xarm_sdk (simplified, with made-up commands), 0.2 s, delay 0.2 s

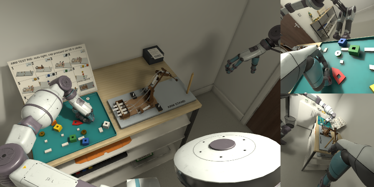R 805 -449 222, 0 1 -100, 9 100 1, 119, tips 21 -14 152, 30 130 154, 6 130 155. L 675 446 7, 0 0 -100, 43 90 0, 4, tips 24 -39 133, 27 -72 136, 9 -55 86. Base. Camera -36 240 1015, 66 -9 -75, -10 -99 4
right.set_servo_cartesian([804.8, -449.3, 222.0, 179.6, 0.1, 174.9])
right.set_gripper_position(850)
right.move_thumb(21.3, -13.6, 151.9)
right.move_index(29.9, 129.6, 153.6)
right.move_middle(5.8, 130.3, 154.5)
left.set_servo_cartesian([675.5, 446.3, 6.7, 179.7, 0.1, 154.8])
left.set_gripper_position(25)
left.move_thumb(24.2, -39.3, 133.3)
left.move_index(27.2, -72.0, 136.0)
left.move_middle(8.7, -54.5, 86.4)
base.move(0.0, 0.0, 0.0)

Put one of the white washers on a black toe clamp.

right.set_servo_cartesian([804.6, -449.3, 222.2, 179.6, 0.1, 174.9])
right.move_thumb(21.2, -13.5, 151.9)
right.move_index(30.0, 129.5, 153.6)
right.move_middle(5.7, 130.2, 154.5)
left.set_servo_cartesian([675.3, 446.4, 25.8, 179.8, 0.1, 154.8])
left.set_gripper_position(0)
left.move_thumb(25.1, -48.3, 130.1)
left.move_index(28.6, -63.3, 131.5)
left.move_middle(8.7, -54.5, 81.8)
base.move(-0.1, 0.1, 0.0)
